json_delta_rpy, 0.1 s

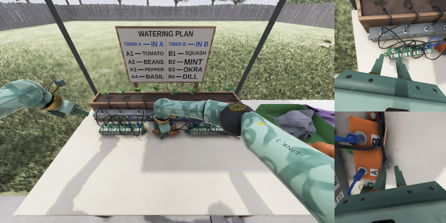R 534 36 39, -4 8 -100, -91 -42 0, 24. L 558 419 194, 47 -16 -87, -34 -94 -1, 34. Base. Head 0 43. Camera 159 0 574, 73 0 -68, 0 -100 0

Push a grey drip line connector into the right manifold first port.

{"right": {"position": {"x": -1.7, "y": -1.1, "z": -1.4}}}
